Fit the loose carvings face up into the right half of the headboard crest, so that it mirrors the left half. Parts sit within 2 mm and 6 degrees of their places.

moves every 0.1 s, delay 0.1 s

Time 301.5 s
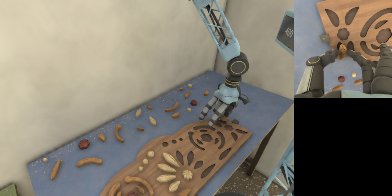C534 R590649423498600499410498457021t500477676i530612667m500521678r470610667e533481436

R503502502
R504503503
R503504502
R503505501500499500500
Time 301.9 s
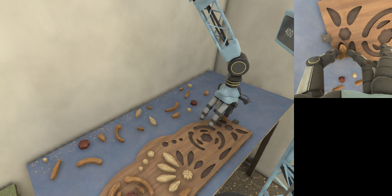C534 R591650424498600499410498456021t500477676i530612667m500521678r470610667e534482437

R502505501
R501506500
R500506500
R500506500
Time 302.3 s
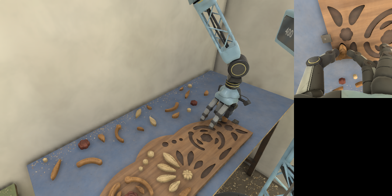C534 R592652424498600499411498455021t500477676i530612667m500521678r470610667e534484438

R500505500
R500504500
R500503500
R500503500
